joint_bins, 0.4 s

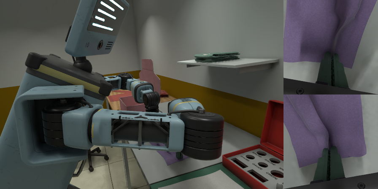R joints 114 31 -97 107 83 -81 -15, 465 -105 14, -1 2 -100, 100 4 -1, 2. L joints 118 33 -102 115 82 -79 -5, 434 114 14, -1 0 -100, -100 -5 1, 2. Torso joints 355. Base. Camera 149 -725 466, 26 94 -24, 95 -29 -10

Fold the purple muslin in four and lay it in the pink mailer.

128 128 128 128 128 128 124 40 127 128 128 127 129 128 127 40 128 128 128 128
